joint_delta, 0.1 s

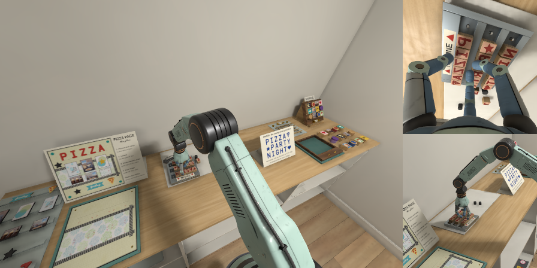R joints -9 46 83 -2 46 27, 578 86 68, 2 -1 -100, 96 -29 3, 31, tips 0 -43 147, 12 7 146, -12 7 146. Torso joints 311. Base. Camera 49 178 736, 73 -30 -62, -38 -93 0

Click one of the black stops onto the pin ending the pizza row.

R551498502507500661501i500500500m500500500 B500500500
